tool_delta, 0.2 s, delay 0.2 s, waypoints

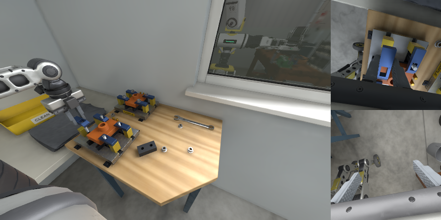R 477 249 -60, 0 100 0, 87 0 -50, 110. L -369 319 344, 0 100 0, 42 0 91, 26. Base. Camera 456, 0 61 79, 100 0 0

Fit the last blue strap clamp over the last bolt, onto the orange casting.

R500500501 L500500504501500500490 B500500500
